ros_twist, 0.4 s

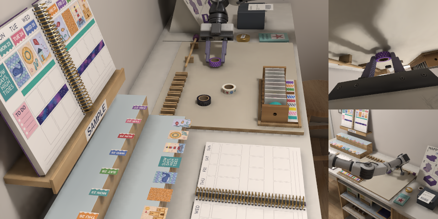R 795 -114 37, -11 66 -75, -99 -15 0, 41. Camera 442 1105 647, 35 -77 -53, -93 -37 -8

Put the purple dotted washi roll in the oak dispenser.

twist: {linear: {x: -0.126, y: 0.060, z: 0.118}, angular: {x: -0.75, y: -0.12, z: 0.00}}
gripper: {position: 0.036}
